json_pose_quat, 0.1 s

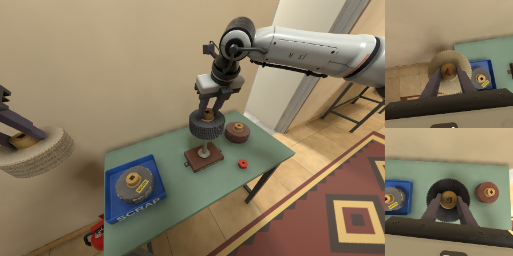R 547 -113 277, 36 9 -93, 25 -97 0, 45. L 429 383 323, 35 13 -93, 35 -94 0, 45. Base. Head -7 41. Camera 154 -10 553, 75 -9 -66, -12 -99 0
{"right": {"position": [0.547, -0.113, 0.277], "rotation": [0.022, -0.975, -0.122, -0.186], "gripper": 0.045}, "left": {"position": [0.429, 0.383, 0.323], "rotation": [0.033, -0.966, -0.175, -0.186], "gripper": 0.045}, "base": [0.000, 0.000, 0.000], "head": [-0.116, 0.715]}

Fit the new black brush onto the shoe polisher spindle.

{"right": {"position": [0.547, -0.114, 0.246], "rotation": [0.023, -0.975, -0.121, -0.186], "gripper": 0.035}, "left": {"position": [0.428, 0.383, 0.324], "rotation": [0.033, -0.966, -0.175, -0.187], "gripper": 0.035}, "head": [-0.119, 0.715]}
